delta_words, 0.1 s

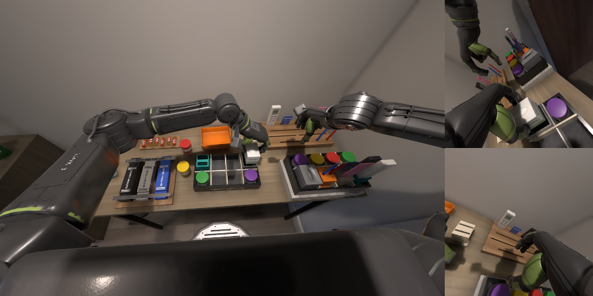R 292 419 350, 0 100 0, 19 0 98, 57, tips 15 11 125, 24 83 126, 6 83 126, -10 40 66, -22 39 59. L 116 473 312, 0 100 0, -100 0 -5, 44, tips 15 -16 124, 24 -75 125, 6 -75 125, -10 -41 59, -21 -40 54. Base. Head -3 56. Camera 619, 0 83 56, 100 0 0

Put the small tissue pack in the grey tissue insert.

R right 1 tipaway 0 close 1t500500500i500501500r500500500l501501500 L right 1 down 3 tipaway 0 close 15t500494499i500503500m500503499r500500500l501500500 B500500500 E500500
